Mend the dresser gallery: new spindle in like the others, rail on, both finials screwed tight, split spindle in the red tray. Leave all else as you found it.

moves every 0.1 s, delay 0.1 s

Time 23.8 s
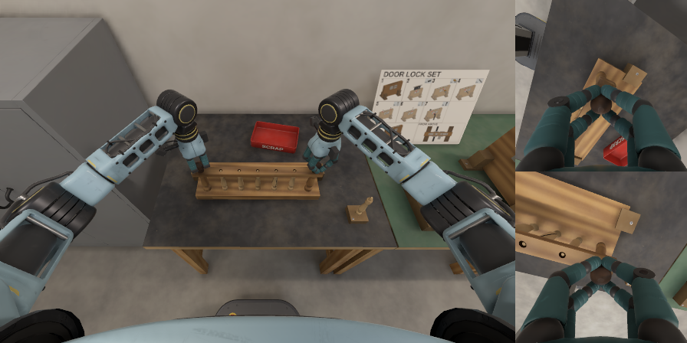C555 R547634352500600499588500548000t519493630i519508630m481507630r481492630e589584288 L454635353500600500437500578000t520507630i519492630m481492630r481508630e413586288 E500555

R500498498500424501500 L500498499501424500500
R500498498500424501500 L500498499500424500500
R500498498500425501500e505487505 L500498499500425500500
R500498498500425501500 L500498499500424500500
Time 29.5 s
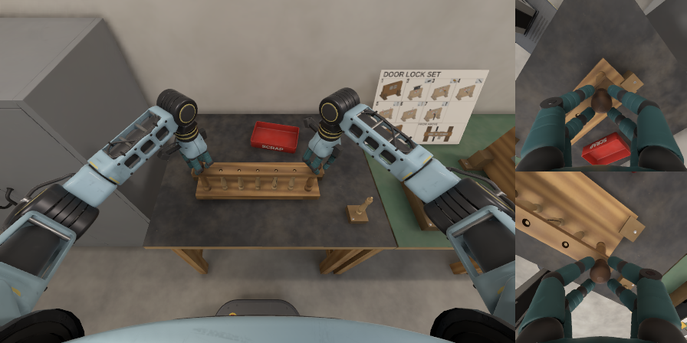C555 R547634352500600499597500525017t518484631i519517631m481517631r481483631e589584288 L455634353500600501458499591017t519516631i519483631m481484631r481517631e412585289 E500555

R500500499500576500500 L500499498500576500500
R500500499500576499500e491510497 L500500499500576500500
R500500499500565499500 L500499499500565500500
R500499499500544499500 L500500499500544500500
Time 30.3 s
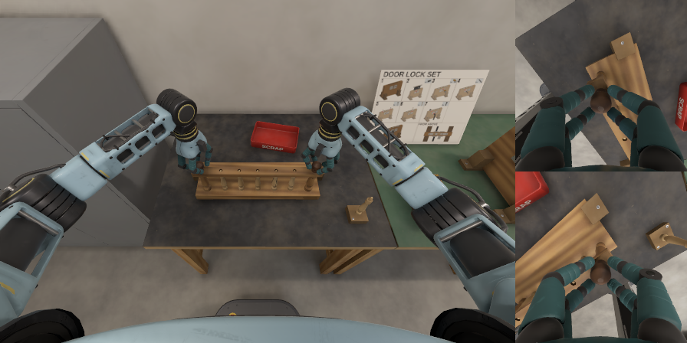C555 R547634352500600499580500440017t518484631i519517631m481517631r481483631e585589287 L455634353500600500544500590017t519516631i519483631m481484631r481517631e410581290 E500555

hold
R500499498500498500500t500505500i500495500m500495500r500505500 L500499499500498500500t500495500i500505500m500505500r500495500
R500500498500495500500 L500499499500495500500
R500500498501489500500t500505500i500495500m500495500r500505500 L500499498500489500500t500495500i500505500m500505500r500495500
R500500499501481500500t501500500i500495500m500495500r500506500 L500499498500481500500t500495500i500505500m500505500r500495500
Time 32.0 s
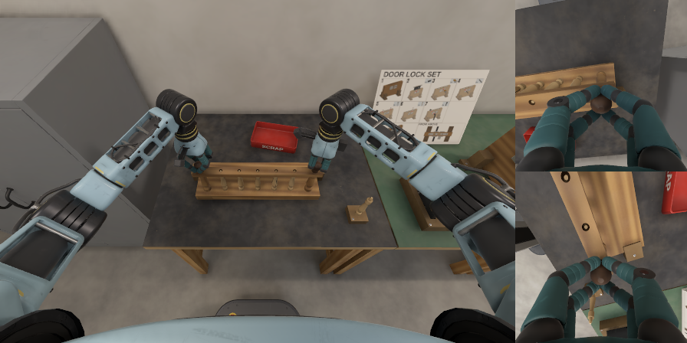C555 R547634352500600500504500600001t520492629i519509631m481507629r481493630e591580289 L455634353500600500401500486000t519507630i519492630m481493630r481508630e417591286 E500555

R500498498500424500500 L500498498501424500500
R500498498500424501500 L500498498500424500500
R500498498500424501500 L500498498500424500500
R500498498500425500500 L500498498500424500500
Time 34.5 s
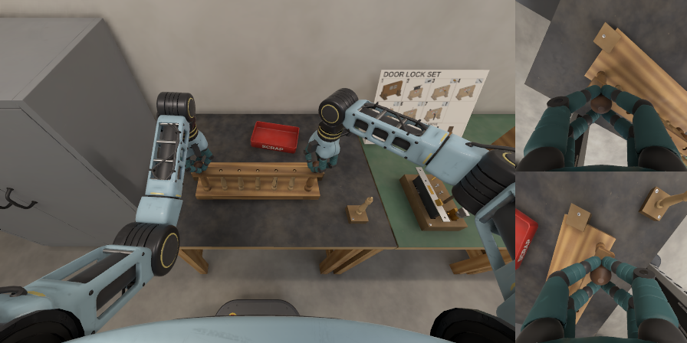C555 R547634352500600499543499410000t520492629i519509630m481507629r481492630e594570292 L455634353500600500582500558000t519507630i519492630m481492630r481508630e449603280 E500555

R501498499500512500500t499492502i500507501m500509502r500492501 L500498499500511500500t499508501i500493501m500492501r500508501
R501498499501520500500t499492502i500508501m500510502r500491501e499498502 L500498499500519500500t499509501i500492501m500491501r500508501
R501499499501534500500t499493501i500508501m500510501r500492501 L500499499500533500500t500507501i500493501m500492501r500507501
R500499499500547500500i500504500m500505500r500494500 L500500499500547500500t500503500i500496500
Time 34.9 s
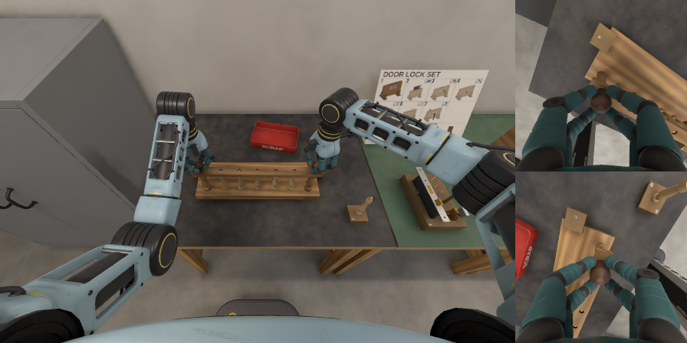C555 R547634352500600500526500403016t519484631i519515631m481516631r481484631e594569293 L454634353500600500591500542016t518517631i519484631m481484631r481516631e447603280 E500555

R499499499500560500500t500499500i500501500m500501500r500498500 L500500499500560500500t501500500i500499500m500499500r500501500
R499499499500568500500t500501500r500501500 L500500498500568500500t500499500m500501500e473496505
R499499499500573499500 L499500498500572500500r500499500
R499500498500575499500 L499499498499574500500
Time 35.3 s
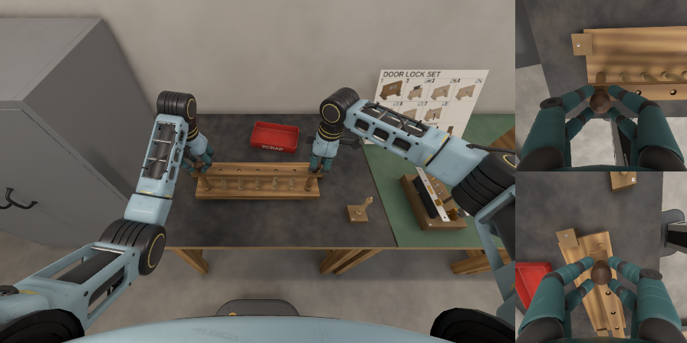C555 R547634352500600500459500409017t518483631i519517631m481517631r481483631e594571292 L455634353499600501597501476018t519517631i519483631m481483631r481517631e439602281 E500555

R500499499500575499500 L499500498499575500500
R500500499500575500500 L499500498499576500500
R500499499500575500500e497505500 L499500499499576499500
R499499499500576500500 L499499499499575499500
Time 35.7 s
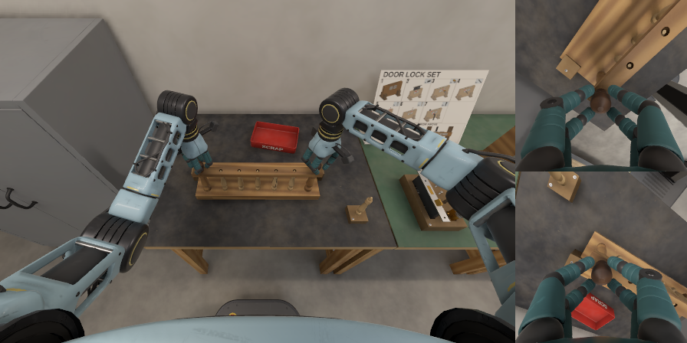C555 R547634352500600500406500466017t518484631i519516631m481517631r481484631e593574291 L455634353499600501550501413017t519517631i519483631m481484631r481516631e431600283 E500555

R499499498500576500500 L499499499499575500500
R499499498500576500500 L499499499500575500500
R500499499500576499500 L499500498500575500500
R500500499500576499500 L500499498499575499500
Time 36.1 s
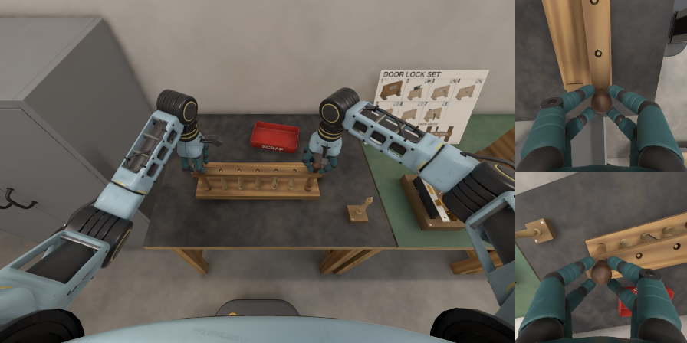C555 R547634352500600499416500554017t518484631i519516631m481517631r481484631e593576291 L455634353499600501462501408017t519517631i519483631m481484631r481516631e424597284 E500555

R500500499500576499500e496507499 L500499498499576500500
R500500498500575500500 L499499499499576500500
R500499499501575500500 L499500499500576500500
R500499499501575500500 L499499499500575500500
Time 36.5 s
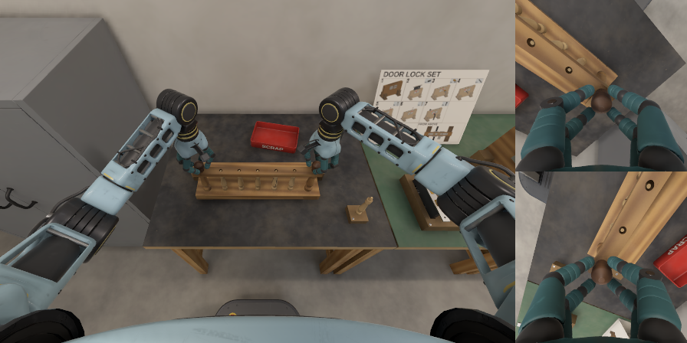C555 R547634352500600499471501596017t518484631i519516631m481517631r481484631e592578290 L455634353499600501411500455017t519517631i519483631m481484631r481516631e419592286 E500555

R500499499500576499500 L500499499500575500500
R500499499500576499500 L500499499499575500500
R500500498500576499500e494508498 L500499499499575500500
R500500498500575499500 L499500498499576500500
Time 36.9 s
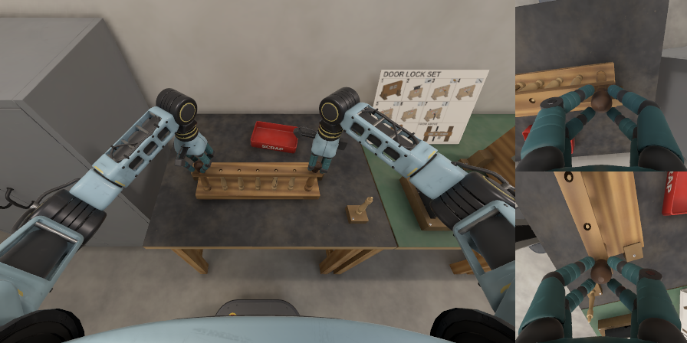C555 R547633352500600499550501587017t518484631i519516631m481517631r481484631e590581289 L455634353500600500406500534017t519517631i519483631m481484631r481516631e415588288 E500555

R500500498501575500500 L500499499500576500500
R500499499501576500500 L500499498500576500500
R500499499501576499500 L500499499500575500500
R500499499500576499500 L500499499500575500500
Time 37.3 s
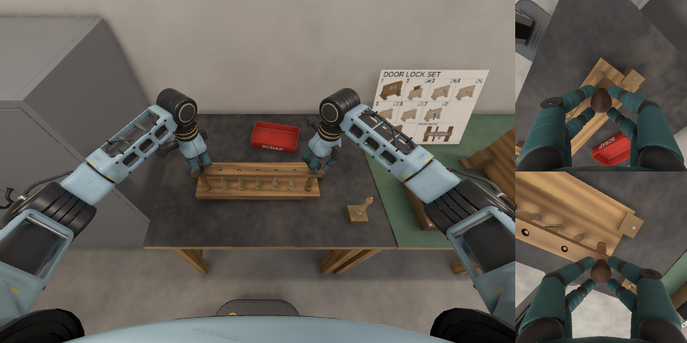C555 R547634352500600500599500513017t518484631i519516631m481517631r481484631e589585288 L455634353500600500469500595017t519517631i519483631m481484631r481516631e412584289 E500555

R500500499500575499500e490510498 L499500499500575500500
R500500499500572499500 L499499499500572500500
R500500498500553500500 L500499498500553500500
R500499498500531500500 L500499499500531500500
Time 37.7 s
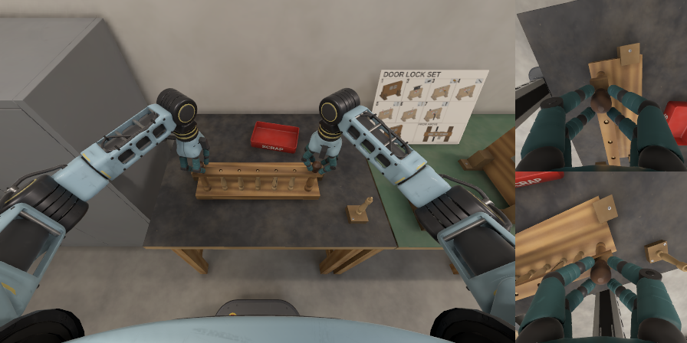C555 R547634352500600499587500450017t518484631i519516631m481517631r481484631e586588287 L455634353500600500534500594017t519517631i519483631m481484631r481516631e410581290 E500555

hold
hold
hold
hold
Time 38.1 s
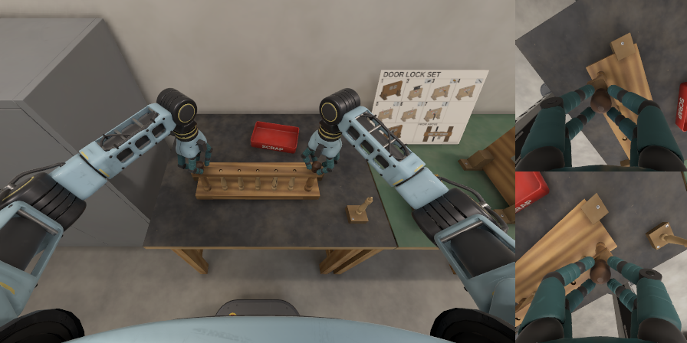C555 R547634352500600499580500440017t518484631i519516631m481517631r481484631e586589286 L455634353500600500544500590017t519517631i519483631m481484631r481516631e410581290 E500555

R500500499500498500500t500505500i500495500m500495500r500505500 L500499498500498500500t500495500i500506500m500505500r500495500
R500500499500495500500 L500499498500495500500
R500500499500489500500t500506500i500495500m500495500r500505500 L500499498500489500500t500495500i500506500m500505500r500495500
R500500499500481500500t500501500i500495500m500495500r500505500 L501500499501481500500t500495500i500506500m500505500r500495500
R500500499500467500500i500495500m500495500r500505500 L501500499501467500500t500497500i500506500m500505500r500499500
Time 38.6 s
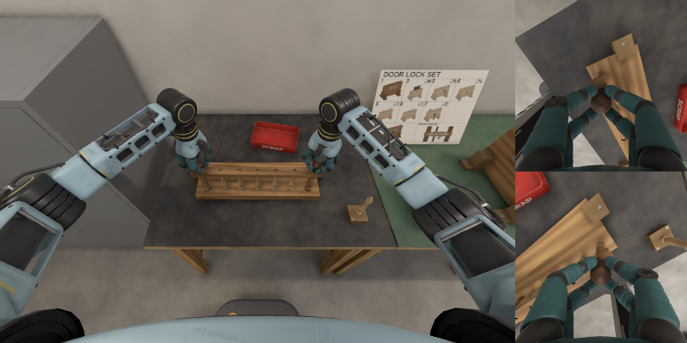C555 R547634352500600499584500446008t518488632i519512631m481512631r481488631e586588287 L455634353500600500538500592007t519512631i519489632m481488631r481512631e410581290 E500555

R500500499501453500500i500499500m500495500r500500499 L501500498501453500500t500498499i500503499m500502499r500497499
R500499499501440500500i500500499m500494499r500500499 L501500498500440499500t500495498i500507497m500507497r500493497
R500499499500432501500t500503499i500495498m500496498r500505498e508487505 L501500499500432499500t500492496i500511494m500511495r500488495
R501499499500427501500t500507498i500489496m500493497r500510497 L501500499500427499500t500491496i500512494m500512494r500487494
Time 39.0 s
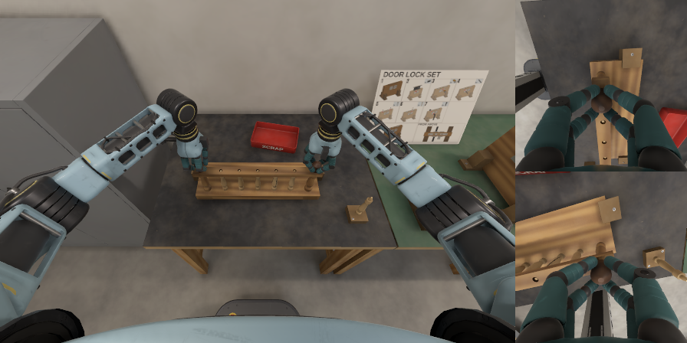C555 R547634352500600500600500493009t519488631i519512632m481507631r481489631e588586288 L455634353500600501489499599003t519510631i519492631m481490631r481510631e411584289 E500555

R501499500500425501500t500509496i500484493m500490494r500514494 L501499499500425500500t500492496i500512494m500512494r500487494
R501499499500425501500t500509496i500484493m500488494 L500499499500425500500m500511495
R500499499500425501500r500511495 L500498499500424500500
R500498499500425501500m500490495r500510496 L500498499500424500500
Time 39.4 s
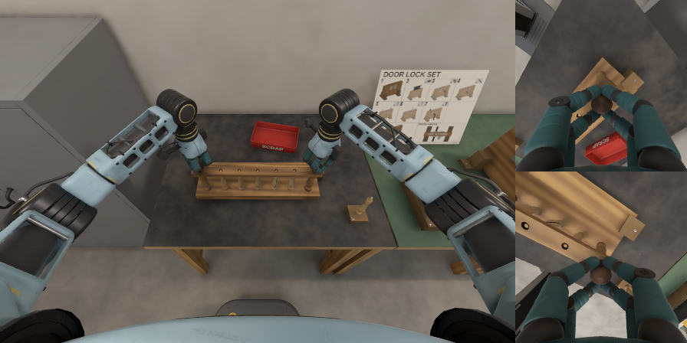C555 R547634352500600500568500573003t519490630i519510631m481506630r481493630e590582288 L455634353500600500416500554000t520507630i519493630m481493630r481508630e414587288 E500555

R499498499500424500500i500486494 L500498499500424500500
R499498499500424500500e503487506 L500498499500424500500
R499498498500424500500 L500498498500425500500
R500498498500424501500 L500498498500425500500
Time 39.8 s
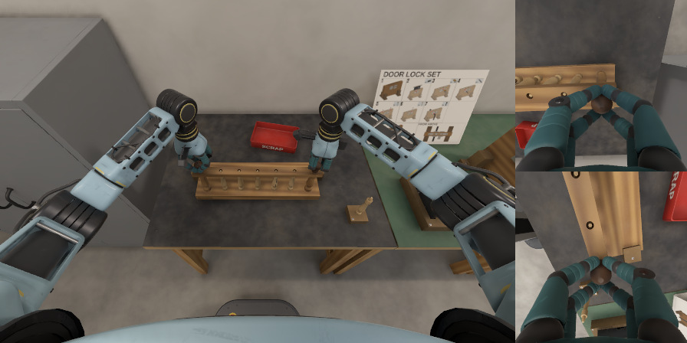C555 R547634352500600500493500600003t519491630i519510631m481506630r481493630e592579289 L455634353500600500403500475000t520507630i519493630m481493630r481508630e417591286 E500555

R500498498499424501500 L500498498501424500500
R500498498499424500500 L500498498501424500500
R500498498500425500500 L500498498501424500500
R500498498500425500500 L500498498500424499500
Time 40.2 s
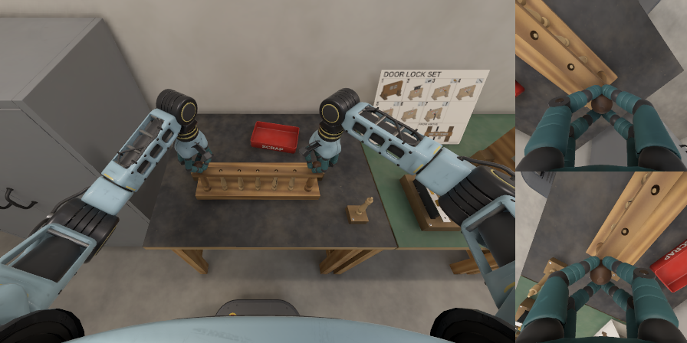C555 R547634352500600499430500571003t519491630i519510631m481506630r481493630e593576290 L455634353500600500442500418000t520507629i519493630m481493630r481508630e422595284 E500555

R500498498500425501500 L500498498500424499500
R500498498500424501500e501490504 L500498498500424500500
R501498498500424500500 L501498497500425500500
R501498498500424500500 L501498498501425500500
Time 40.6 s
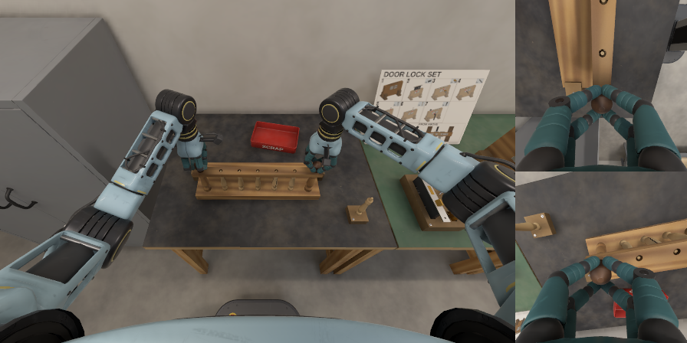C555 R547634352500600500400500498003t519491630i519510631m481506630r481493630e594574291 L455634353500600500520500402000t520507629i519493630m481493630r481508630e429599283 E500555

R501498498500424500500 L501498498501425500500
R501498498500424500500 L501498498501424500500
R501498498500424500500 L501498498500424500500
R501498498500424500500 L501498498500424500500
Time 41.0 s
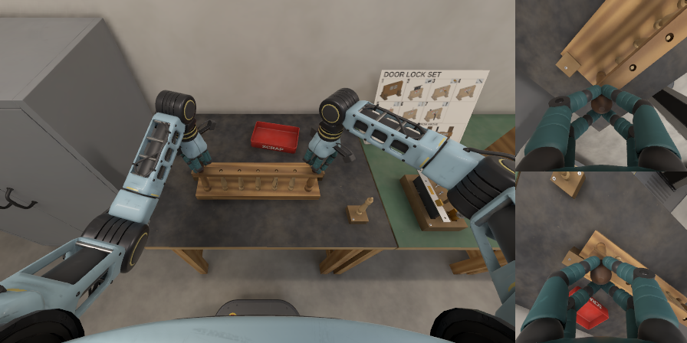C555 R547634352500600499441500420003t519491630i519510631m481506630r481493630e594572291 L455634353501600500590500456000t520507629i519493630m481493630r481508630e437602281 E500555

R501498498500425501500e500491504 L501498498500425500500
R501498499500425501500 L502498498500425501500
R501498499500428501500i501486493m501491495r501511495 L502498498500428501500e525500499
R501498499500447500500 L501498498500447501500
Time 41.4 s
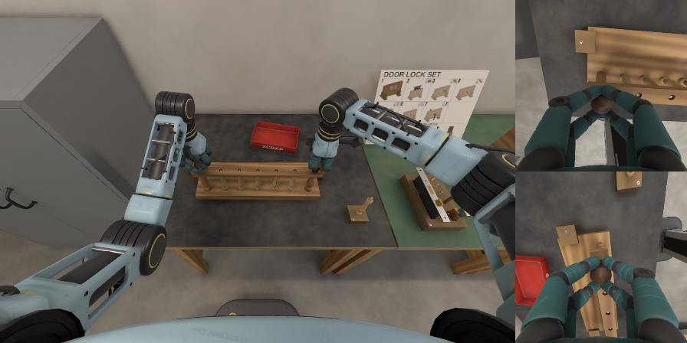C555 R547634352500600499517499401003t519491630i519510631m481506630r481493630e594569292 L455634353501600500594500534000t520507629i519493630m481493630r481508630e445603280 E500555

R501498499501469500500 L501498499500469501500
hold
R501498499501495500500
L501498499501499500500
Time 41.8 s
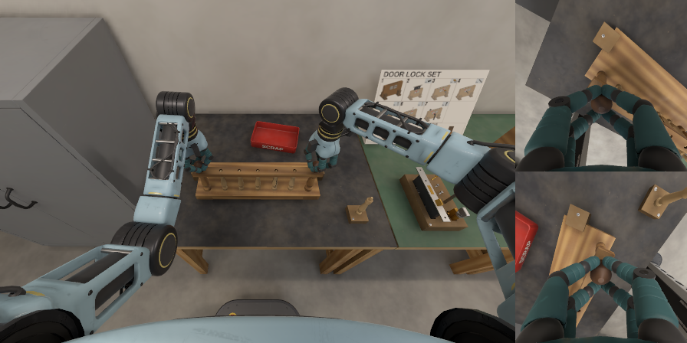C555 R547634352500600500543500410003t519491630i519509631m481506630r481494630e595569293 L454634353500600500581500558000t520507629i519493630m481493630r481508630e448602280 E500555

Rt499506498i501486494m501491496r501510495
Lt499497499i500507497m500506497r500492497
R501498499500501500500t499505498i501489495m501493497r501508496 Lt499496499i500508497
R501498499500502500500t500502499i500496499m500497499r500503499 L501498499500502500500t499499500i500504498m500503499r500496498
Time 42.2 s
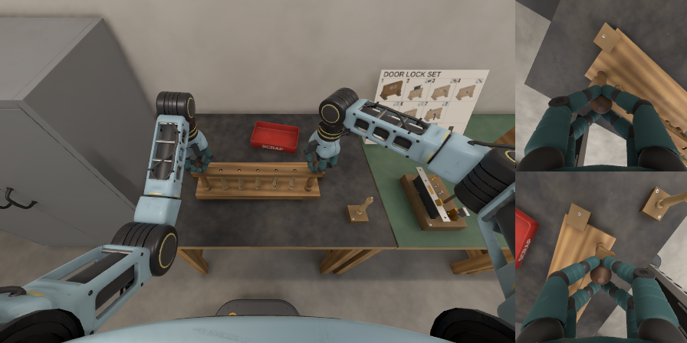C555 R547634352500600500543500410003t519491630i519510631m481506630r481494630e595569293 L455634353500600500581500558000t520507630i519493630m481493630r481508630e448603280 E500555

R501498499500505500500t500499500i500501500m500501500r500499500 L501498499500505500500t499505501i500497500m500497500r500503500
R501498499500512500500t500497500i500503500m500503500r500497500 L501499499500511500500t499509501i500492500m500492501r500508500
R501499499500520500500t500495500i500505500m500505500r500495500 L501499498500519500500t499509501i500491500m500491501r500508500
R501499499500534500500t499494500i500506499m500508500r500491500 L500499498500533500500t499507501i500492500m500492501r500508501
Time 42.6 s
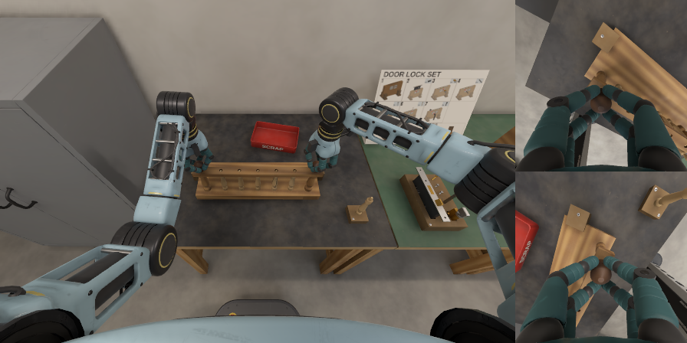C555 R547633352500600499534499406009t520487631i519513632m481510631r481491630e594569293 L455634353500600500587500550012t519515631i519487631m481487631r481513630e447602280 E500555

R501499499500548500500t499494500i500505499m500509500r500490500 L500499498500547500500t500502500i500494500r500504500
R501500499500560500500t499498500i500503499r500492500 L500499499500560500500i500498500m500499500r500501500
R500499499500568499500i500501500m500503500 L499500499500568500500i500501500
R499500499500573499500i500499500m500500501r500500501e497504500 L499500499500572500500m500501500
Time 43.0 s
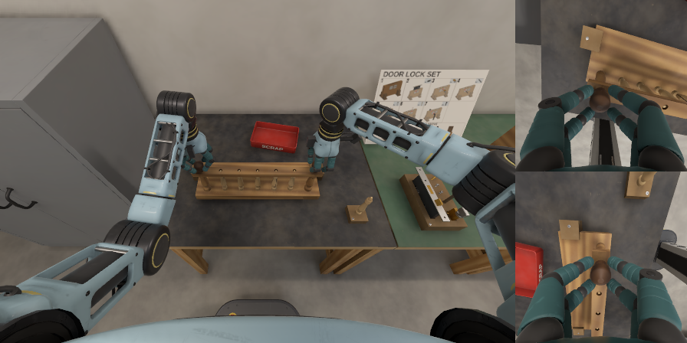C555 R547633352500600499478499402018t519483631i519517631m481518631r481481630e594571292 L455633353500600500600500496019t519517631i519482631m481483631r481517631e441602281 E500555

R499499499500575499500m500499500 L498500499500574500500
R499499499500575499500r500503500 L499499499500575500500
R500499499500575500500m500499500r500502500 L499499498500576500500
R500499499500575500500 L499499498499576500500
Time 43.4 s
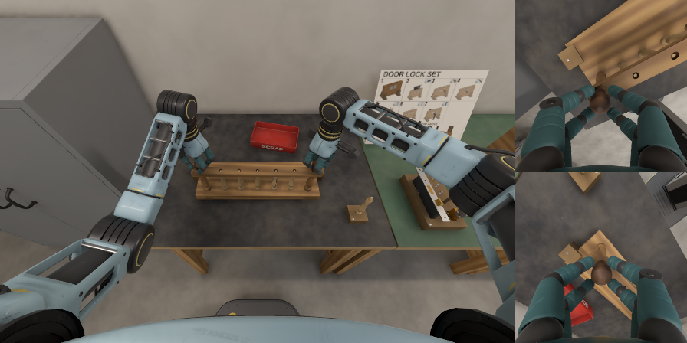C555 R547633352500600499415500448017t518483631i519516631m481517631r481483631e594572292 L455633353499600501566501425017t519517631i519484631m481483631r481517631e433601282 E500555

R500500498500576500500 L499500498499575500500
R499499499500576499500 L499500499499575500500e475486508
R499500498500576499500 L499500499499575499500
R500499499500576499500e496505500 L499500499499575499500
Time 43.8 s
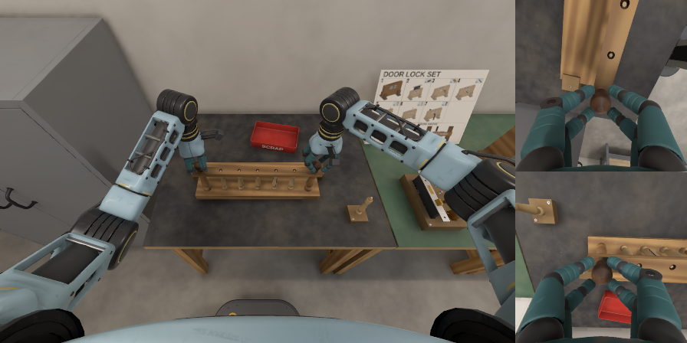C555 R547633352500600499401500516017t518483631i519516631m481516631r481484631e593575291 L455634353499600501501501400017t519517631i519484631m481483631r481517631e425597284 E500555

R500499499500576500500 L499499499499575499500
R500499499501575500500 L499499499500575500500
R500499499501575500500 L499499498500576500500
R500500498500575499500 L500499499500576500500
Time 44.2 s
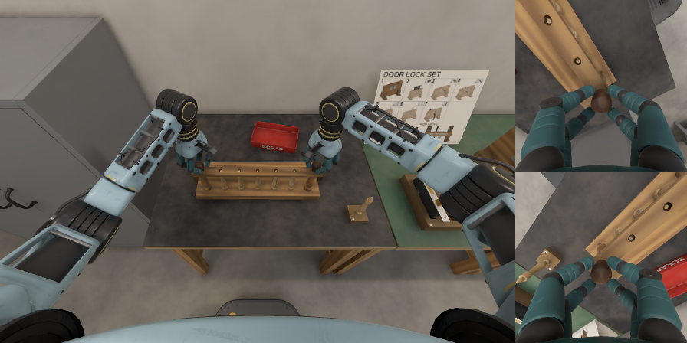C555 R547633352500600500453500588017t518483631i519516631m481516631r481484631e592577290 L455634353500600501422500438017t519517631i519484631m481484631r481517631e419593286 E500555

R500500499500576499500 L500499498499576500500
R500500499500576499500 L500499499499575500500
R500499499500576499500e495508498 L499500499499575500500
R500499498501576500500 L500499499500575500500
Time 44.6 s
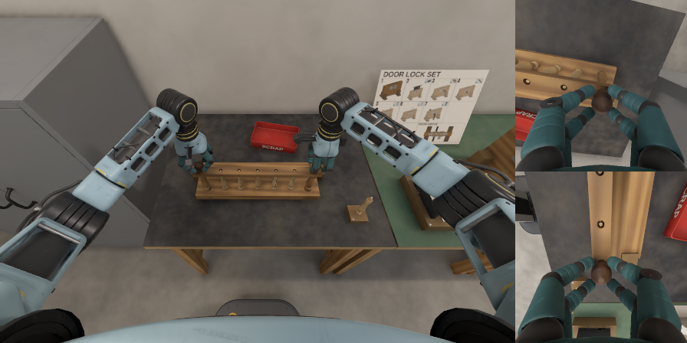C555 R547634352500600499532501595017t518483631i519516631m481516631r481484631e591580289 L455634353500600500401500514017t519517631i519484631m481484631r481517631e415589288 E500555

R500499498501575500500 L499499499500575500500
R500499498501575500500 L500499498500576500500
R500500499500575499500 L500499498500576500500
R500500499500576499500e492509498 L500499499500576500500
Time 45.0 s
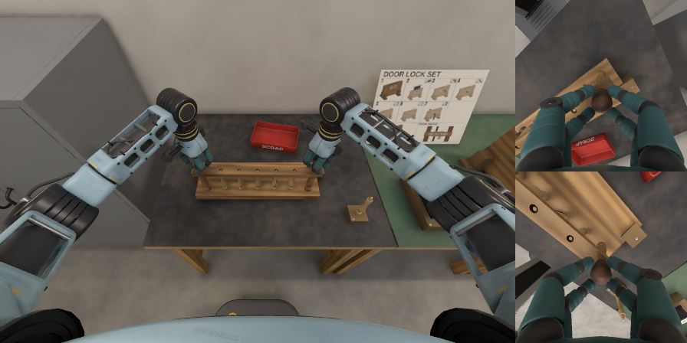C555 R547633352500600500590500543017t518483631i519516631m481516631r481484631e589583288 L455634353500600500442500582017t519517631i519484631m481484631r481517631e412585289 E500555

R500500499500576499500 L500499499500575500500
R500500499500576499500 L499499499500575500500
R500499498500572500500 L500499499500572500500
R500499498500553500500 L500499499500553500500
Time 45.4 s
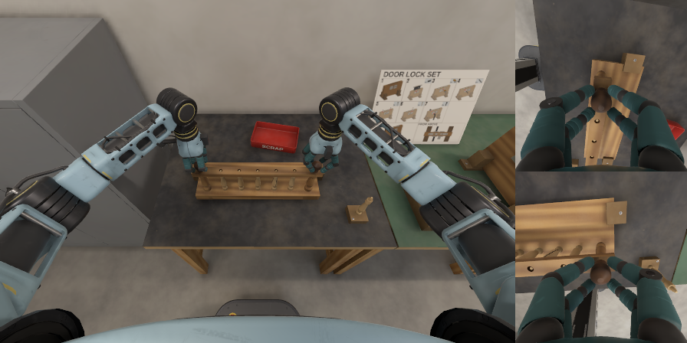C555 R547633352500600499593500464017t518483631i519516631m481516631r481484631e587587287 L455634353500600500519500598017t519517631i519484631m481484631r481517631e410581290 E500555

R500499498500531500500 L500499499500531500500
R500500499
hold
hold
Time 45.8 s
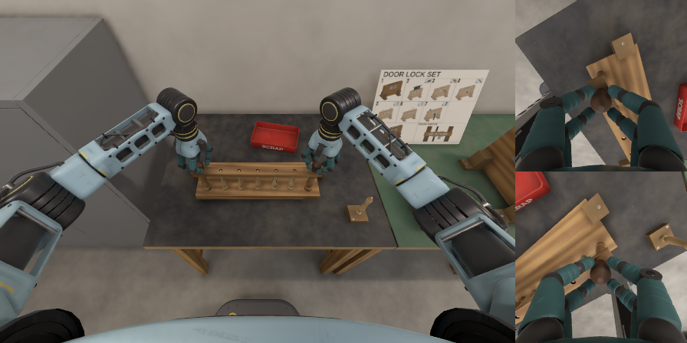C555 R547633352499600499580500440017t518483631i519516631m481516631r481484631e586588287 L455633353500600500544500590017t519517631i519484631m481484631r481517631e410580291 E500555

hold
R500499499500498499500t500504500i500496500m500495500r500505500 L500500499500498500500t500496500i500504500m500505500r500496500
R500499498500495500500 L500500499500495500500
R500499498500489500500t500504500i500496500m500495500r500505500 L500500499500489500500t500496500i500504500m500505500r500496500
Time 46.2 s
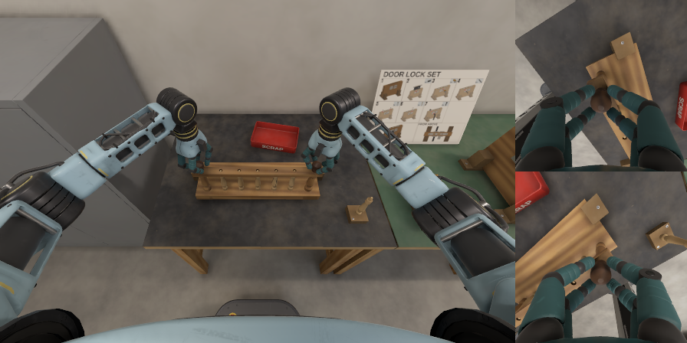C555 R547633352500600499581500441012t518486631i519514631m481513631r481486631e586588287 L455634353500600500543500590012t519514631i519486631m481486631r481514631e410580291 E500555

R500499498500480500500t500504500i500496500m500495500r500505500 L500500499501481500500t500495500i500504500m500505500r500496500
R500499499501466500500t500499500i500496500m500495500r500499500 L500500498501467500500i500504500m500505500r500496500
R500499499501453500500t500499500i500499500m500499500r500501500e506490504 L500500498500453500500i500499500m500500499r500496500
R500499499500441501500t500503499i500495498m500495498r500506497 L500500498500441500500t500501500m500500499r500496500
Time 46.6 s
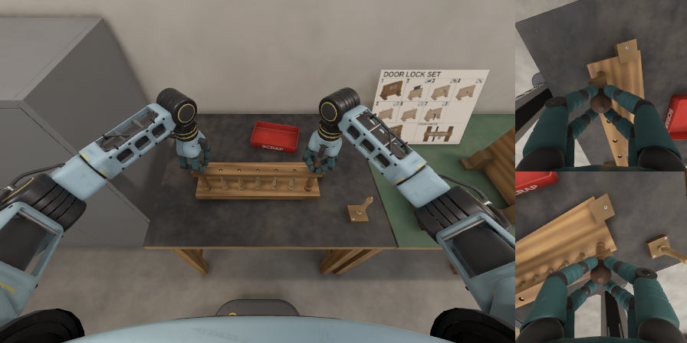C555 R547633352500600500595500468009t519487631i519512631m481509631r481488631e587587287 L455634353500600501515499599006t519511631i519489631m481489632r481511631e410582290 E500555

R500499499500434501500t500507497i500490495m500491495r500512495 L500500499500433500500r500495500
R500500499500430501500t500509497i500487494m500488494r500514494 L500499499500429500500r500495500
R500499499500428500500m500490495r500511495 L499499499500428500500t500498499i500501500r500499500
R500499499500427500500 L499499498500427500500t500494498i500507498m500505498r500497498
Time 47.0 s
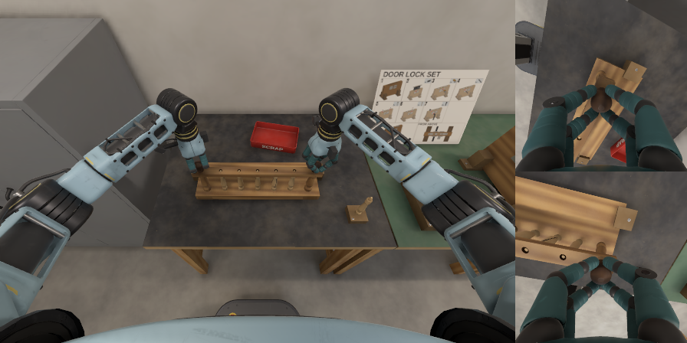C555 R547634352500600500588500548004t519490630i519510630m481507630r481493630e589584288 L455634353500600500437500578011t519513631i519486631m481489631r481506631e412585289 E500555

R500498499500427500500e505487505 L499500498500427500500t500491496i500512495m500510496r500493496
R500498499500427501500 L499500498500427500500t500490496i500514494m500512495r500490495
R500498499500427501500 L499499498500427500500i500512495
R500498499500427501500 L500499498501427500500r500490495
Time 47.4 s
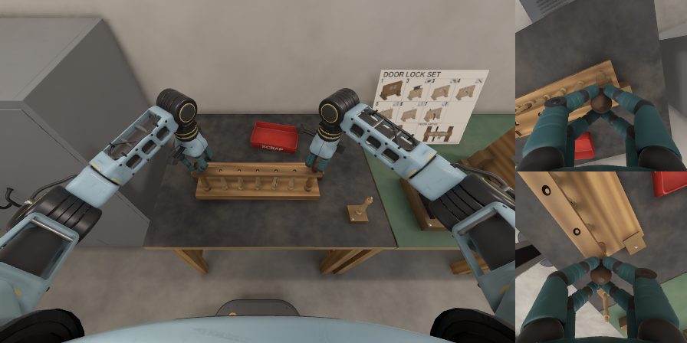C555 R547634352500600500538500593003t519490630i519510630m481506630r481493630e591580289 L454634353500600500402500521003t520509630i519490630m481493629r481506630e415588287 E500555

R500498499500427500500 L500499498501427500500m500509496
R499498498500427500500 L500499498501427499500r500490495
R499498498500427500500 L500499498500427499500
R499498498500427500500e502489505 L500498498500427499500
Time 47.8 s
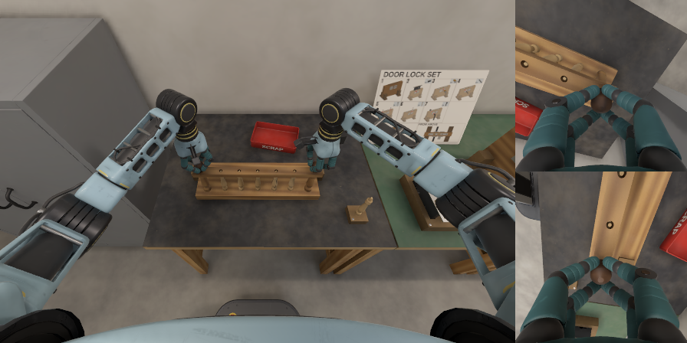C555 R547634352500600500452500588003t519491630i519510630m481506630r481493630e592578289 L454634353500600500422500438002t520508630i519490630m481493629r481506630e419592286 E500555

R500498498500427500500 L500498498500427500500
R500498498500427500500 L500498498500427500500
R500498498499427500500 L501499498500427500500
R500498498500427500500 L501499498501427500500
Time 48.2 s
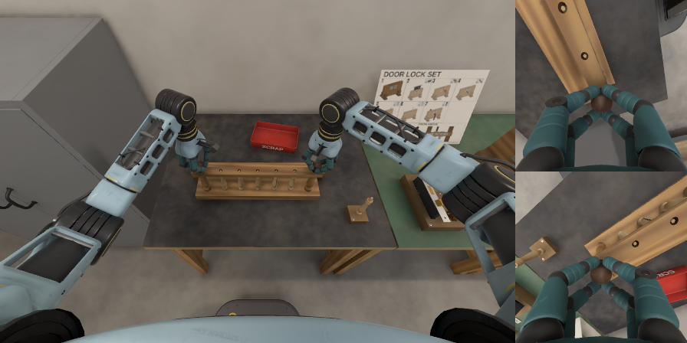C555 R547634352500600500407500538003t519491630i519510630m481506630r481493629e593575290 L454634353500600500479500402002t520508630i519490630m481493629r481506630e424596284 E500555

R500498498500427500500 L501498498501427500500
R500498498500427500500 L501498498501427500500
R500498498500427500500 L501498498501427500500
R501498498500427500500e500491504 L501498498500427500500
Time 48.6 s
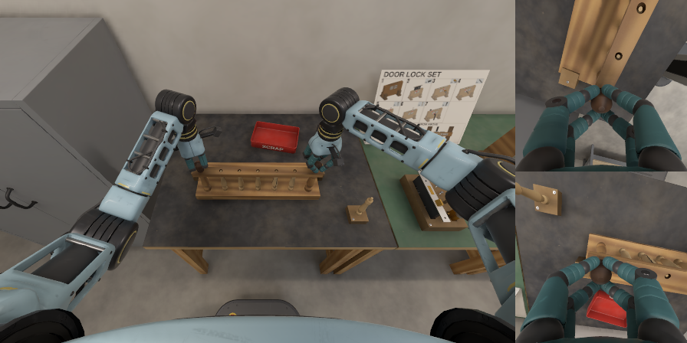C555 R547634352500600500408500462003t519491630i519510630m481506630r481493630e594573291 L454634353500600500554500416002t520508630i519491630m481493629r481506630e430600282 E500555

R501498498500427501500 L501498499500427500500
R501498498500427500500 L501498499500427500500
R501498498500427500500 L501498499501427500500
R501498498500427500500 L501498499501427501500
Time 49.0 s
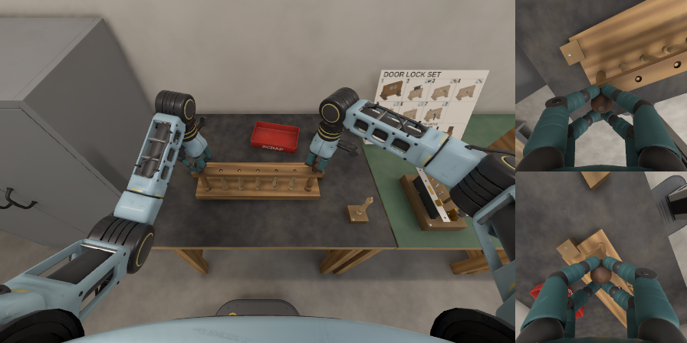C555 R547634352500600500462500408003t519491630i519510630m481506630r481493630e594571292 L454634353501600500598499479001t520508630i519491630m481493629r481506630e438602281 E500555

R501498498500429500500 L501498499501429501500
R501498498500440500500 L501498499500440501500
R501498499500454500500 L501498500500454500500
R501498499500470500500 L500498500500470500500
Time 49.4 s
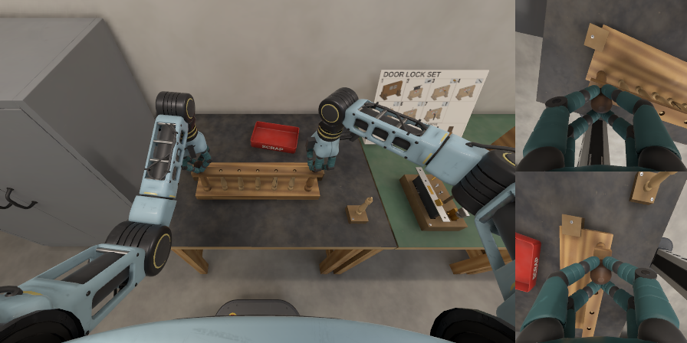C555 R547634352500600499532499405003t519491630i519510630m481506630r481493630e594570292 L455634353500600500587500549001t520508630i519491630m481493629r481506630e446603280 E500555

R501498499500483500500 L500498500501483500500
R501498499500491500500 L500498500501492501500
hold
hold
